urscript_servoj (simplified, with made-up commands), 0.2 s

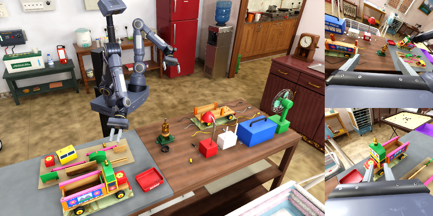R joints -11 27 -51 117 60 -32 149, 408 -570 237, 29 -81 -52, -94 -34 0, 28. L joints 29 -10 0 130 60 60 78, 369 192 358, 54 -74 -40, -68 -66 31, 110. Torso joints 546. Base. Camera 1063 -1225 995, -41 74 -53, 88 48 0
right: servoj([-0.1991, 0.4649, -0.8978, 2.0386, 1.0436, -0.5652, 2.5970])
right: rq_move(190)
left: servoj([0.4984, -0.1672, -0.0008, 2.2666, 1.0424, 1.0522, 1.3648])
left: rq_move(0)
set_torso([0.546])
set_base([0.000, 0.000, 0.0000])

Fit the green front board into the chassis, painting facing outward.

right: servoj([-0.0977, 0.5124, -0.9564, 1.9454, 1.2564, -0.4715, 2.4789])
set_base([0.000, 0.000, 0.0003])
